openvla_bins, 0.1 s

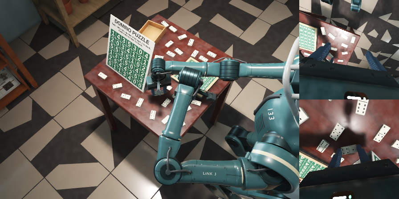R 46 -38 1319, 4 50 87, -97 22 -7, 47. L 139 34 1038, 4 50 86, -56 73 -39, 110. Base. Camera 1879, -4 -50 -86

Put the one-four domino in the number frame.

137 124 128 127 125 123 86 128 128 128 128 128 128 255 128 128 128
